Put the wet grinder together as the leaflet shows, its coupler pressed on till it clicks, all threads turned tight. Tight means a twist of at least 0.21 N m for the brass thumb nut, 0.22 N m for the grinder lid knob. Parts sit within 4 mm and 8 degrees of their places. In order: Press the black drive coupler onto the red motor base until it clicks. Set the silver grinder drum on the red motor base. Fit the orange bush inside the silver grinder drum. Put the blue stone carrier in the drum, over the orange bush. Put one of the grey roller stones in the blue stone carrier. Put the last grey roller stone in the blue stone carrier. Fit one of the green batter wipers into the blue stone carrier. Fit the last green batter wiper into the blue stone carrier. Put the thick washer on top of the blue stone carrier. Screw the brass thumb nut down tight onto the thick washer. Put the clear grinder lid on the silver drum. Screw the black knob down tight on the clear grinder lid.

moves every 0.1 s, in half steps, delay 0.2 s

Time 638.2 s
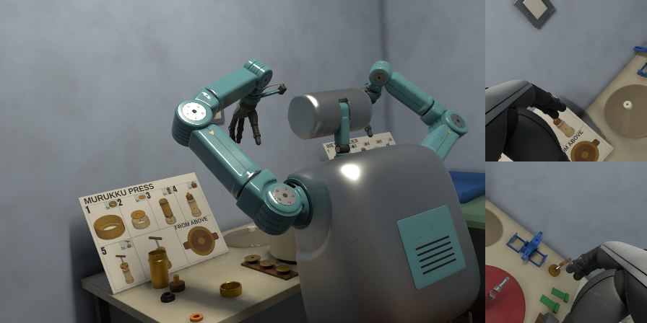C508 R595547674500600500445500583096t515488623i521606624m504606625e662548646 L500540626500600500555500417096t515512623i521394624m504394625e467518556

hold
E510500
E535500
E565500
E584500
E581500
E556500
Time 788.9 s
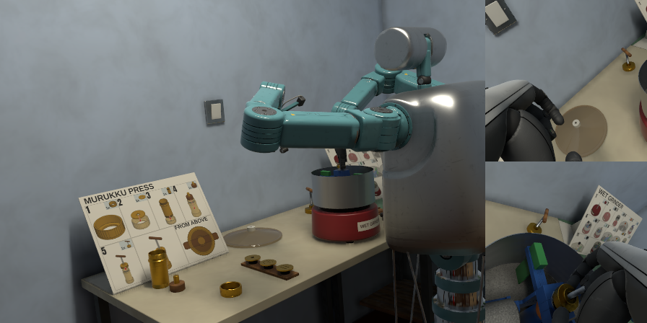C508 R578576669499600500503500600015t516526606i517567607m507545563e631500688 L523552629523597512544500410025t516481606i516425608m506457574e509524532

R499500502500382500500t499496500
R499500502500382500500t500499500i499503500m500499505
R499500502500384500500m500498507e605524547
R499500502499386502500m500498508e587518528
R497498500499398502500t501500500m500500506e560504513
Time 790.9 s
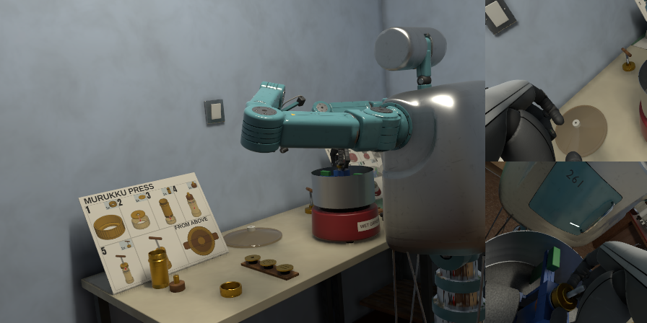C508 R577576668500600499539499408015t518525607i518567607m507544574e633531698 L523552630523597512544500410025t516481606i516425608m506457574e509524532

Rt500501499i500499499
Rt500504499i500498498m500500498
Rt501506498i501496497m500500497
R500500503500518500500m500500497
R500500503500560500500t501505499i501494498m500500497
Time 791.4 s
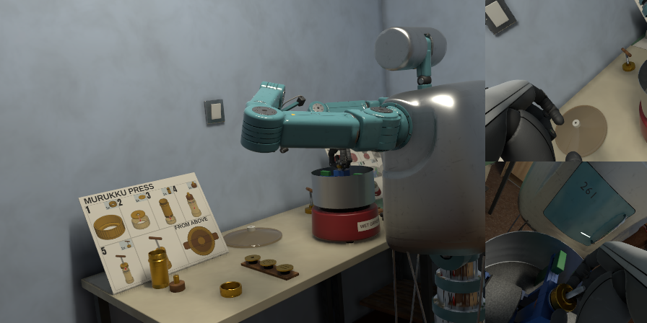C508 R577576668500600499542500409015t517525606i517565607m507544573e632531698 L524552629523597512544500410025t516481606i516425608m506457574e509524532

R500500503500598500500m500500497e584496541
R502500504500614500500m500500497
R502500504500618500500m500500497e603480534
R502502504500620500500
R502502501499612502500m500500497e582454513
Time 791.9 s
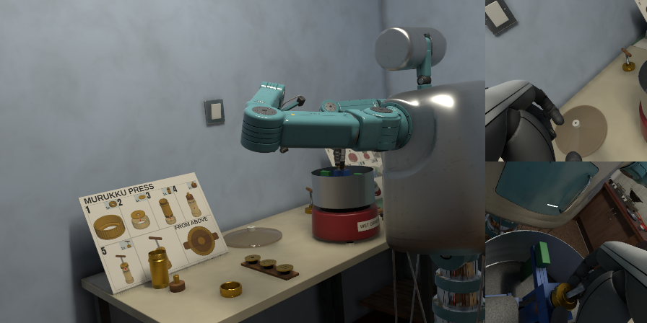C508 R577576669500600501476501403013t517527606i518565607m507544568e651529706 L524552630523597512544500410025t516481606i516425608m506457574e509524532

R503502500499596502500e555422498
R503502500499584502500t500504498m500500497e533400484
R503502500499578502500e512400474
R504502498497574500500
R504502498498570499500m500501499e493458483
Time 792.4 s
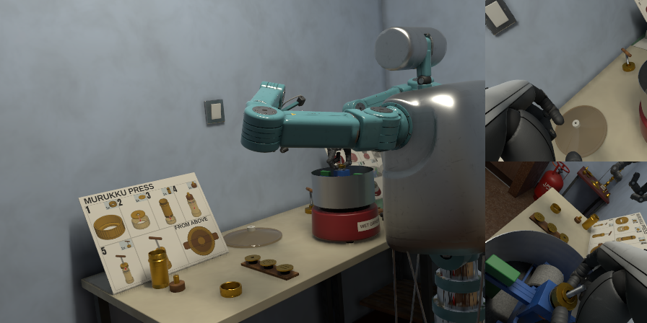C508 R577576670500600501409500458013t517527606i518565607m507544564e664510705 L524552630523597512544500410025t516481606i516425608m506457574e509524532

R503502497500572500500
R503502497501582498500
R503502497500594500500
R501502498502606501500e421478471
R501500498503612500500
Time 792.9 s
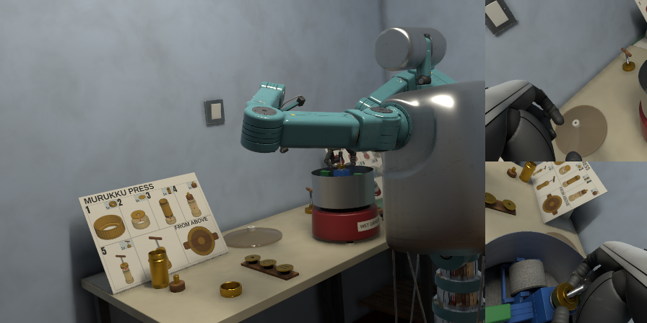C508 R578576670501600499403501524013t516527606i517566608m507545563e658503701 L524552630523597511544500410025t516481606i516425608m506457574e509524532

R501500496503616500500
R500502497501618498500e394488442
R500502497501620498500
R500500497501618498500
R498502496501592498500t501502499i501497499
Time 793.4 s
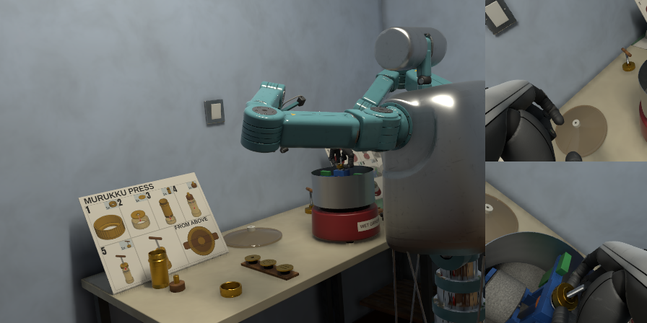C508 R579576669499600499468501595013t516527606i518565607m507545563e634499689 L524552630523597512544500410025t516481606i516425608m506457574e509524532

R498500499501550498500t500500499i500500501
R500500500501490498500t500499500i500501500e503496500
R497502503500432497500t500498500i500501500
R497502503500396497500t500497500i500502499e565486541
R500500503500384500500t499496500i499503499
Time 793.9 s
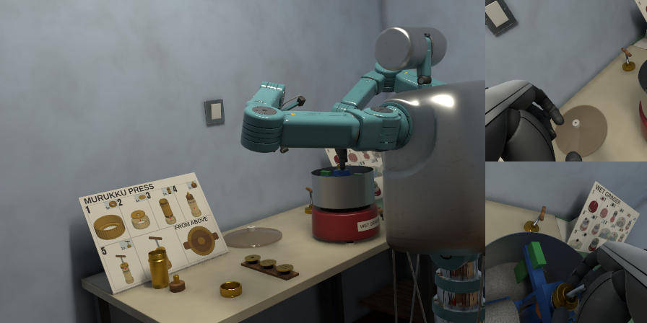C508 R579577669499600500509500600015t516526606i517567608m507545563e630500687 L524552629523597512544500410025t516481606i516425608m506457574e509524532

R500498503500380500500t499495500i499505499m500499505e599504557
R499500502500380500500t500498500i499504500m500500506
R497500500500384500500m500500506e604520548
R499502502500386500500t501501500m500500506
R497498500499396502500m500499505e568506517
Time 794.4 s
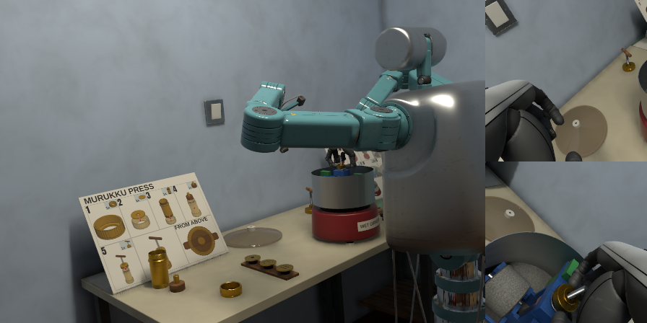C508 R578577669500600500419500559022t516521606i517572607m507544568e653502700 L524552630523597512544500410025t516481606i516425608m506457574e509524532

R497500500497414500500
R496498502499426502500m500500502
R496498502499430502500e511536515
R496500502500430500500e505568525
R497500500500428500500e496598529
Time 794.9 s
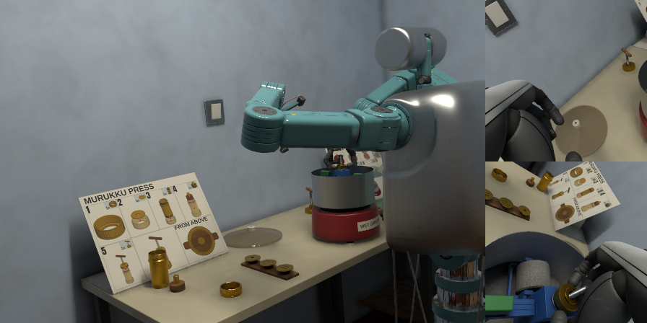C508 R578577669500600500402500481021t516522606i517572607m507544574e664505703 L524552629523597512544500410025t516481606i516425608m506457574e509524532

R498500499500424500500e483602522
R500500497500410500500e461600511
R498502496500392500500
R498500496499382502500
R498498496500382503500t500502500i500498500e403520471
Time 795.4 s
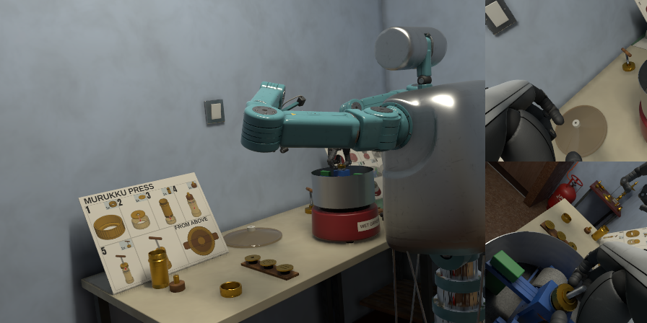C508 R578577669501600500438500422021t516522606i517572607m507544574e656529707 L524552629523597512544500410025t516481606i516425608m506457574e509524532

R501500496502382501500t501505500i501495500
R500500497503386500500e402496454
R500500497503424500500i501495500
R498498499503468500500t499498500i500495501
hold
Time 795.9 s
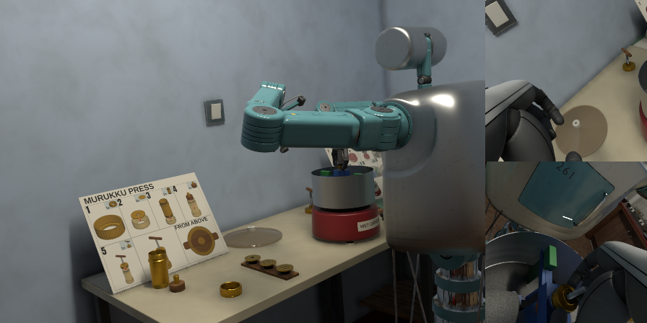C508 R577576668500600499533499406016t517525607i517568607m507544574e634532699 L524552630523597511544500410025t516481606i516425608m506457574e509524532

Rt500500499i500499499
R499502502t500503499i500498498m500500498
R499502502500520500500t500502499i500499498m500500497
R500502503500562500500t500503499i500497499m500500497
R499500504500598500500m500500497e582496540
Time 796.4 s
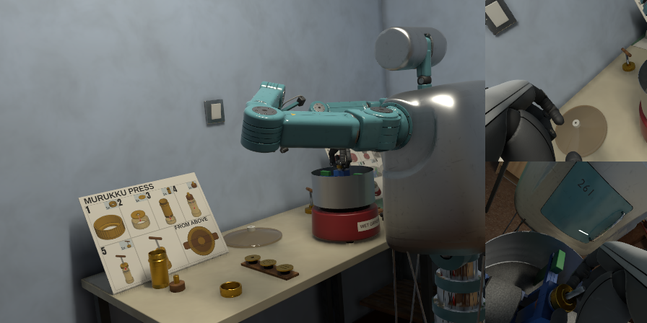C508 R577576668500600500538500408015t517525606i517566607m507544573e634532699 L524552629523597512544500410025t516481606i516425608m506457574e509524532

R502500504500612500500t501502500m500500497
R502500504500614500500t501502500i500496499m500500497
R503500503500614500500i501496499m500500497e592472522
R504500501499608502500t502503499i501495498m500500497
R503500500499594502500m500500497e555432500
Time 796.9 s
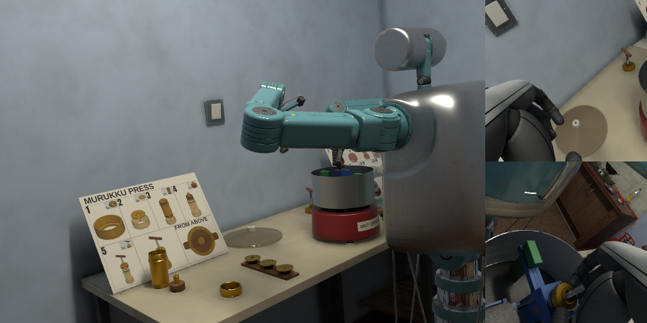C508 R577576669500600501454501411013t516526606i517566607m507544568e656529707 L524552630523597512544500410025t516481606i516425608m506457574e509524532

R503502500499582502500t502504498i501494498m500500497e535408491
R504500498499578502500
R505500497499578502500m500501498e503436481
R504502495498576499500
R504502495500580500500
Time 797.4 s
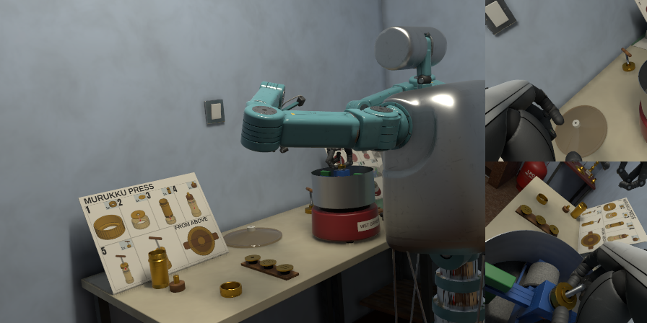C508 R578576670500600500404500471013t517527606i518566608m507544564e665511705 L524552630523597512544500410025t516481606i516425608m506457574e510524532

R503502497500590500500
R501500496502598501500e438476480
R501500496503606500500
R500500494503612500500
R500500494501614498500e392480448
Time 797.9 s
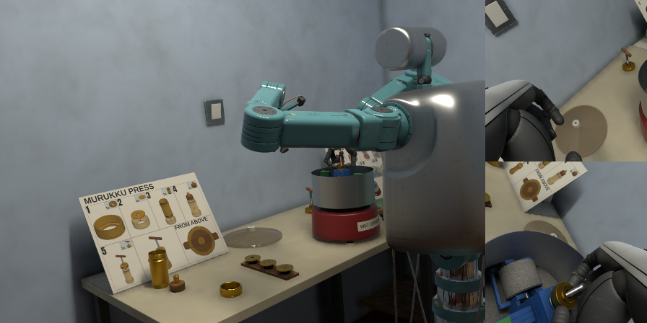C508 R579577670500600499412500547013t517527606i518566608m507545563e653505701 L524552630523597511544500410025t516481606i516425608m506457574e509524532

R498500496501614498500
R498500496503614500500
R498500496503602500500t501502499i500496499e426506454
R497500497503564500500t500501500i500499500
R496500499501516498500t500499500i500501500
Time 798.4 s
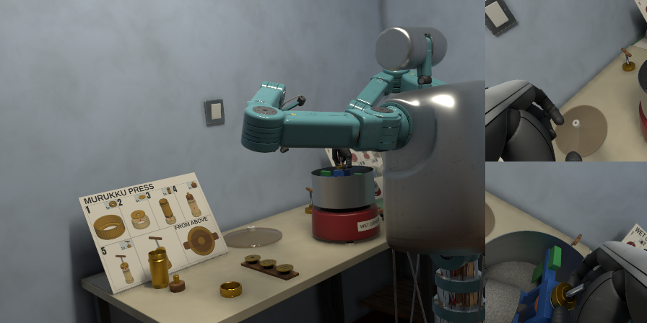C508 R579577669499600499491501600013t516527606i518566608m507545563e630503689 L524552629523597512544500410025t516481606i516425608m506457574e509524532

R496502502500454500500t500498500i500501500
R496502505500408500500t500497500i500501499
R499500504501386498500t500497500i500502499e586494551
R500500503500382500500t500495500i500504500
R499500502500382500500e607512551
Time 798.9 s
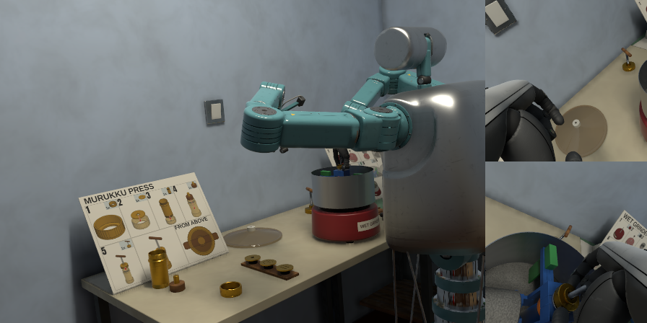C508 R578577669500600499467501594017t516525606i517568608m507545563e638503694 L523552629523597512544500410025t516481606i516425608m506457574e509524532

R499500502500386500500t500498500m500499503
R496498502499394502500m500500506
R497500500499400502500m500500506e568506517
R499502502499410502500t501501500m500500506
R496498502499420502500m500499505
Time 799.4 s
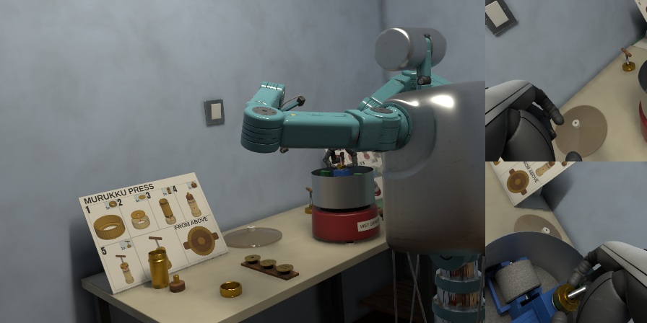C508 R578577669501600500403501524022t516521606i517572608m507544567e661507704 L524552630523597512544500410025t516481606i516425608m506457574e509524532

R496500502500426500500m500499504
R496498502502424501500e500560518
R497500497502420501500e490596523
R500500497499416502500m500500501e474606517
R498500499500406500500
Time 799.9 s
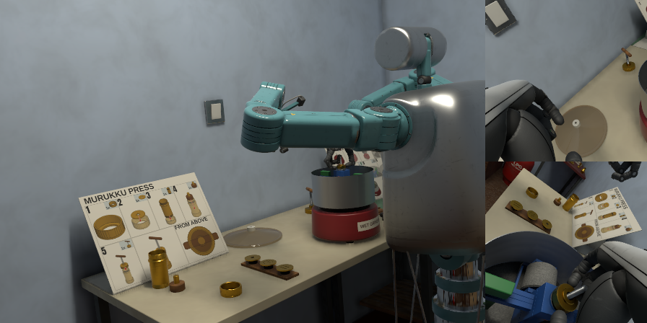C508 R577577669500600500411500454021t517522606i517572608m507544573e663518707 L524552629523597512544500410025t516481606i516425608m506457574e509524532

R500502497500392500500
R498500496500384500500
R498500496500382500500t500501500i500499500
R500500497502382501500t500505500i500495500e395506459
R501500496502382501500
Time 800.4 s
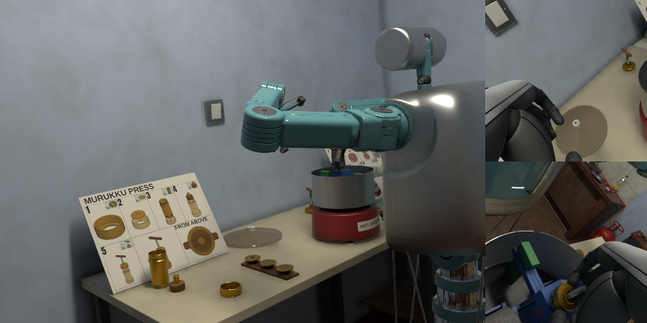C508 R577577669500600499481499402021t517522606i517572608m507544574e645532704 L524552630523597512544500410025t516481606i516425608m506457574e509524532

R500500497503414500500i500495500
R500500497503460500500t500498500i501495500
Ri501497500
R502500501t500500499i500498499
Rt500504498i500498498m500500497
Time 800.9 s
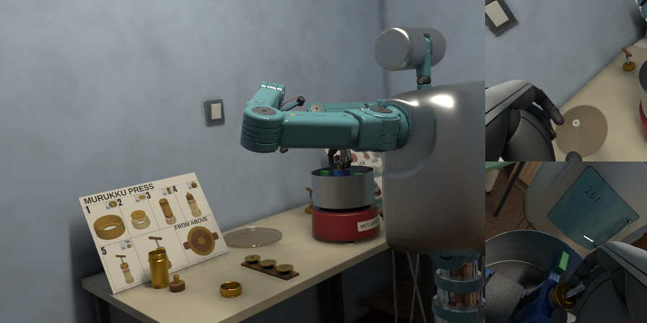C508 R577576668499600499549499413015t517524607i517566608m507544574e631532697 L523552630523597512544500410025t516481606i516425608m506457574e509524532

R500502503501514498500t501507498i501496497
R500502503501556498500t501505499i501496498m500500497e540496524
R500500503500596500500t501505499i501494498m500500497
R502500504500614500500m500500497e601494546
R502500504500618500500m500500497
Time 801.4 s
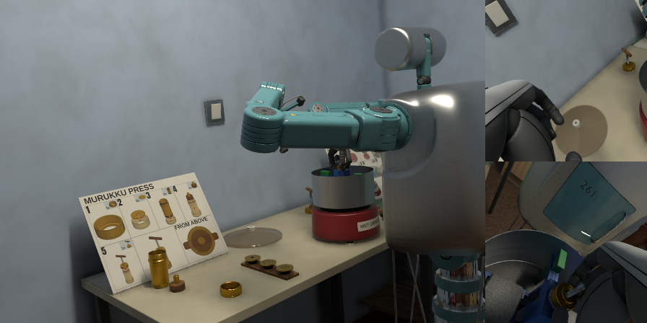C508 R577577668500600500526500403013t517526606i518565607m507544571e639532702 L523552629523597512544500410025t516481606i516425608m506457574e509524532

R503500503500618500500m500500497e601480530
R504500501499616502500e594466521
R503500500497604503500m500500497e570448508
R503502500499592502500
R504502498499584502500m500500497
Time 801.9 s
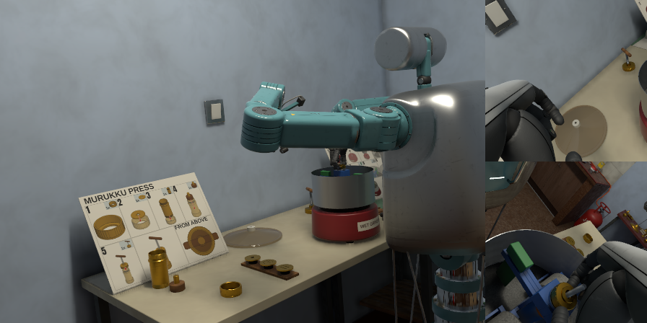C508 R577577670501600501431501428013t517527606i517565607m507544567e661525708 L524552630524597512544500410025t516481606i516425608m506457574e509524532

R503502497499582502500e515450492
R504502495500582500500
R504502495500584500500m500501499e481462489
R503502497500592500500
R501500496502598501500
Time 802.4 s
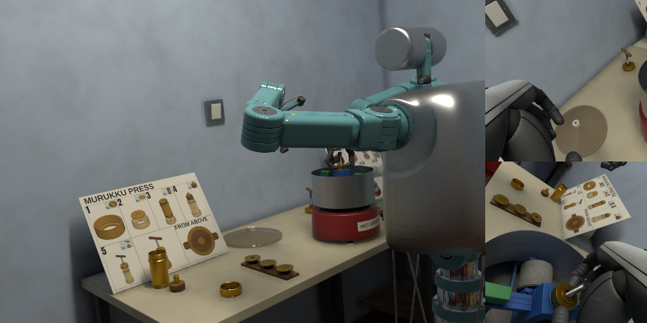C508 R578577670501600500400501494012t517527606i517566607m507544563e664513706 L524552630523597511544500410025t516481606i516425608m506457574e509524532

R501502496502608501500e413482475
R501502496502614501500
R500500494502618501500e387478450
R498500496503608500500t501503499i500496499
R498500496503572500500t500501500i500499500
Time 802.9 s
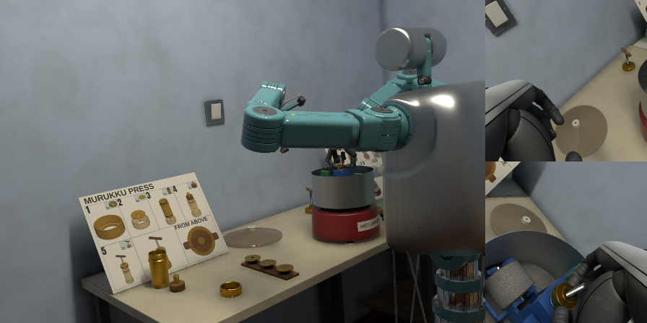C508 R579577670500600499435501576013t516527606i517565607m507545563e643508699 L524552630523597511544500410025t516481606i516425608m506457574e509524532

R497500497501522498500t500499500i500501500
R496502502500460500500t500498500
R496502502500410500500t500497500i500501499e573504537
R497502503500388500500t500497500i500502499
R499500502500384500500t500496500i500504500e605518541
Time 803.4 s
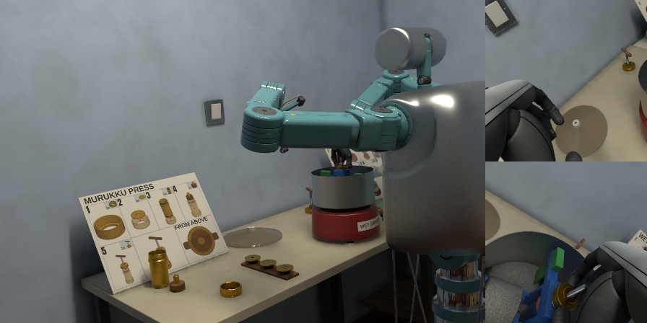C508 R579577669500600499453500588016t516526607i517567608m507545563e642509699 L524552629523597512544500410025t516481606i516425608m506457574e509524532

R499500502500388500500
R497500500499392502500t500499500m500499503e576504516
R497500500499404502500m500499506
R497498500499414502500t501500500
R497500500499420502500m500500506
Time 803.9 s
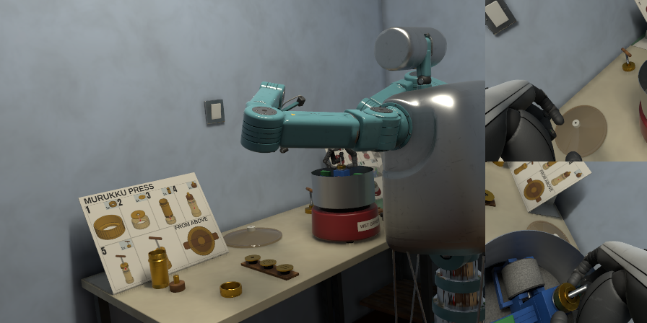C508 R578577669501600500400501509021t516522607i517571608m507544564e663511705 L524552630523597512544500410025t516481606i516425608m506457574e510524532

R494498500500420503500m500500506e499554513
R496498499500418503500i499501500e488586516
R498500499500414500500e468584509
R500500497500402500500
R498500496500388500500t500503500i500497500
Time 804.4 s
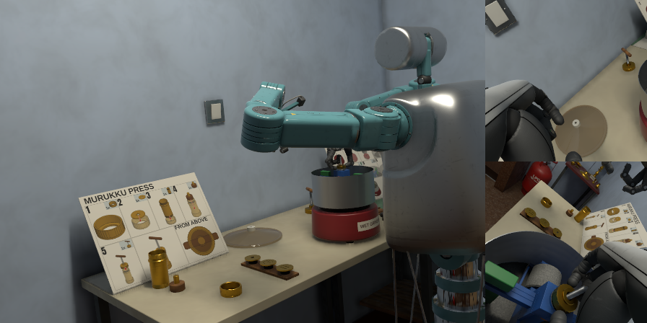C508 R577577669500600500419500441021t517522607i517572608m507543573e662525708 L524552629523597512544500410025t516481606i516425608m506457574e509524532

R498500496500382500500t501505500i501495500
R498500496500388500500e407514470
R500500497502428501500i500495500
R501500498502472501500t499497500i500495500
Ri501495500
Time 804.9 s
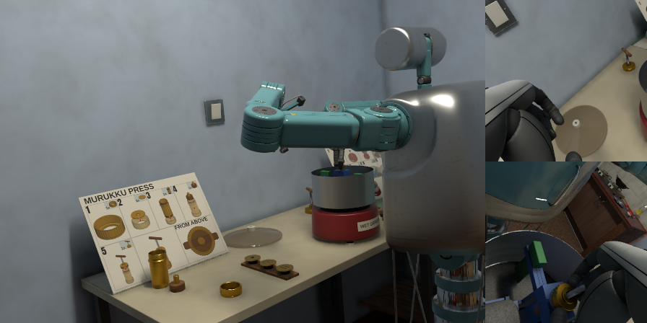C508 R577577668500600499500499400015t518525607i517567608m507544574e642533703 L523552630523597511544500410025t516481606i516425608m506457574e509524532

Rt499500499i500499499
R499502502501500498500t500504498i501498498m500500498
Rt501506498i501496497m500500497
Rm500500497
R500500500502524501500t500505499i500494498m500500497
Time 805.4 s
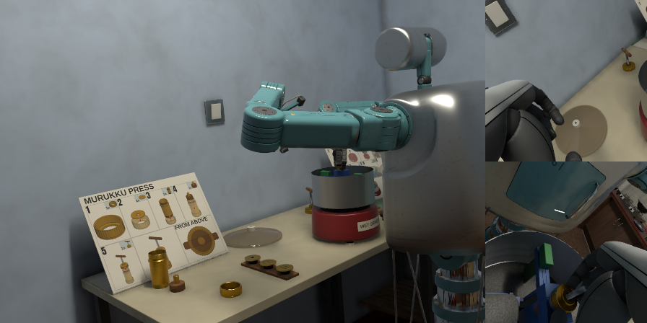C508 R577577668500600499505499400014t517525606i518565607m507544573e641532703 L524552629523597512544500410025t516481606i516425608m506457574e509524532

R500500503502566501500i501494498m500500497
R502500504500600500500m500500497e587484528
R502500504498612499500m500500497
R502500501498606499500
R502500501499596502500m500500497e561450506
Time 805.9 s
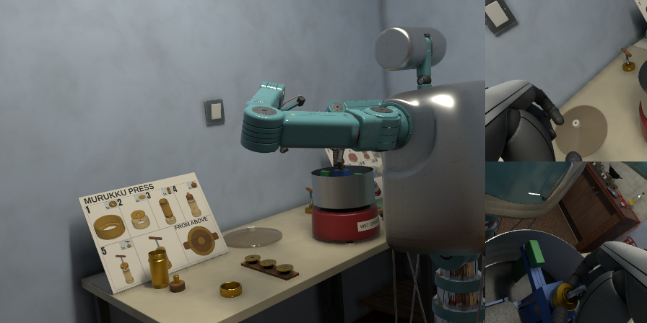C508 R577577669500600501457500410012t517527606i518565607m507544568e656530707 L524552630523597512544500410025t516481606i516425608m506457574e510524532

R502500501499590502500
R503500500499586502500
R504502498498584499500m500501498e507474495
R504502498498586499500e490508499
R501502498500598500500e469526502
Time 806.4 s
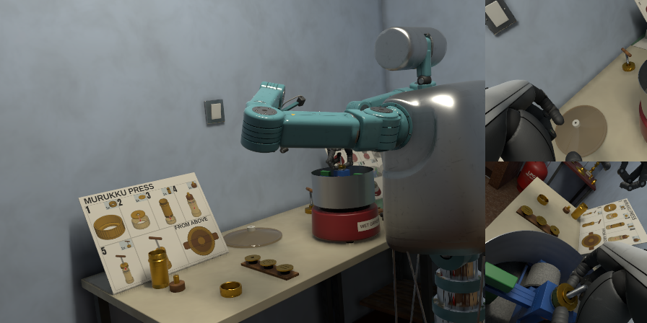C508 R578577670500600500404500471012t516527606i518565608m507544565e666519707 L524552630523597512544500410025t516481606i516425608m506457574e509524532

R501502498500610500500
R501500498500614500500
R501500498501614498500e396482470
R501502498501614498500e389474457
R501502496501616498500e393458446
